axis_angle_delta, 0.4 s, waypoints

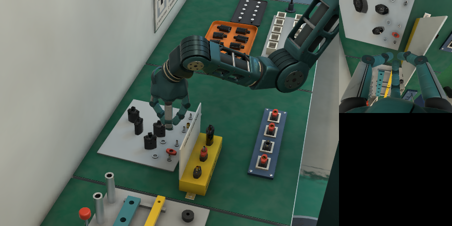R 196 446 142, -1 -1 -100, -86 -51 1, 12, tips 0 -15 152, 12 7 152, -12 7 152. Base. Camera -737 895 979, 71 -34 -62, -43 -90 0

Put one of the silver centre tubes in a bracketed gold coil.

position: 0.0 0.2 -6.0; rotation: 0.63 -0.51 -0.58 0.7; gripper: 1.3; thumb: 0.0 0.0 0.0; index: 0.0 0.1 0.0; middle: 0.0 0.1 0.0
base: 0.0 0.0 0.0
